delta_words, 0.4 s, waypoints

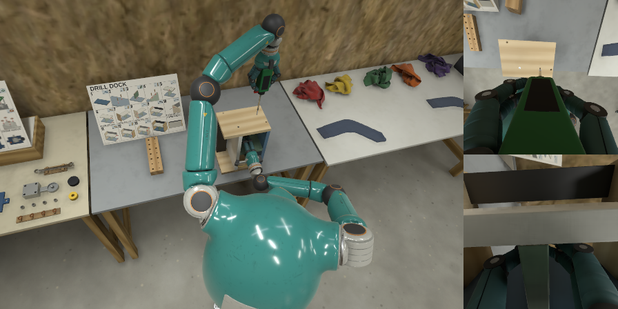R 131 1088 867, -28 1 96, -1 -100 0, 9, tips 0 -15 145, 12 11 146, -12 11 146. L 166 742 864, 1 100 -1, 96 0 28, 35, tips 0 26 145, 12 -26 146, -12 -26 146. Base. Camera 1235, 5 81 58, 100 -7 0

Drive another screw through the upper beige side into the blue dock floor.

R near 1 tipaway 1 close 9t500541472i500467480m500467479 L right 45 down 19 near 5 tipright 1 close 15t500456473i500536484m500536484 B501500500
